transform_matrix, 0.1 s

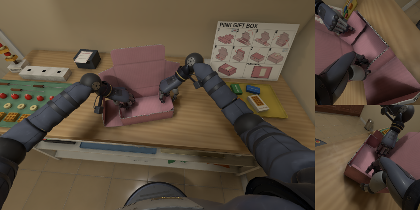R 532 -117 58, -3 0 -100, -8 100 1, 23, tips 16 16 125, 16 65 125, 6 43 70, -10 41 63, -21 40 56. L 551 110 28, 20 17 -97, -9 98 15, 7, tips 22 -57 117, 23 -70 124, 4 -86 125, -12 -87 121, -27 -85 110. Base. Head -8 54. Camera 120 -10 602, 58 -8 -81, -14 -99 0
right matrix: -0.996 -0.080 -0.035 0.532 -0.081 0.997 0.005 -0.117 0.034 0.007 -0.999 0.058; gripper: 0.023; thumb: 0.016 0.016 0.125; index: 0.016 0.065 0.125; middle: 0.006 0.043 0.070; ring: -0.010 0.041 0.063; little: -0.021 0.040 0.056
left matrix: -0.976 -0.093 0.196 0.551 -0.061 0.984 0.165 0.110 -0.208 0.149 -0.967 0.028; gripper: 0.007; thumb: 0.022 -0.057 0.117; index: 0.023 -0.070 0.124; middle: 0.004 -0.086 0.125; ring: -0.012 -0.087 0.121; little: -0.027 -0.085 0.110
base: 0.000 0.000 0.000
head: -0.140 0.944

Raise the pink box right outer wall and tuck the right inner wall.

right matrix: -0.996 -0.079 -0.034 0.533 -0.079 0.997 0.003 -0.117 0.034 0.005 -0.999 0.055; gripper: 0.014; thumb: 0.016 0.022 0.124; index: 0.016 0.058 0.124; middle: 0.006 0.044 0.071; ring: -0.010 0.040 0.062; little: -0.021 0.040 0.057
left matrix: -0.978 -0.094 0.188 0.552 -0.059 0.981 0.184 0.113 -0.202 0.169 -0.965 0.019; gripper: 0.000; thumb: 0.022 -0.075 0.104; index: 0.022 -0.053 0.120; middle: 0.004 -0.087 0.125; ring: -0.012 -0.088 0.121; little: -0.027 -0.086 0.109
